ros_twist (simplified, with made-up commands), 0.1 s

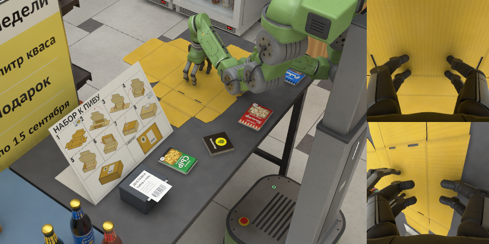R 378 -39 39, 52 1 -85, -85 -2 -52, 46, tips 18 -31 131, 18 31 131, -18 31 130, -18 -31 130. L 529 -2 17, 1 0 -100, -2 100 0, 76, tips 19 45 147, 18 -46 146, -18 -46 146, -18 46 146. Base. Camera -436 1265 1298, 45 -55 -70, -77 -64 0

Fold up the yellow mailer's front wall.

right_twist: {linear: {x: -0.026, y: 0.022, z: 0.021}, angular: {x: -0.01, y: 0.21, z: 0.00}}
right_gripper: {position: 0.046}
right_thumb: {thumb_x: 0.000, thumb_y: 0.000, thumb_z: 0.000}
right_index: {index_x: 0.000, index_y: 0.000, index_z: 0.000}
right_middle: {middle_x: 0.000, middle_y: 0.000, middle_z: 0.000}
right_ring: {ring_x: 0.000, ring_y: 0.000, ring_z: 0.000}
left_twist: {linear: {x: 0.000, y: 0.000, z: 0.000}, angular: {x: 0.00, y: 0.00, z: 0.00}}
left_gripper: {position: 0.076}
left_thumb: {thumb_x: 0.000, thumb_y: 0.000, thumb_z: 0.000}
left_index: {index_x: 0.000, index_y: 0.000, index_z: 0.000}
left_middle: {middle_x: 0.000, middle_y: 0.000, middle_z: 0.000}
left_ring: {ring_x: 0.000, ring_y: 0.000, ring_z: 0.000}
cmd_vel: {linear: {x: 0.000, y: 0.000}, angular: {z: 0.00}}
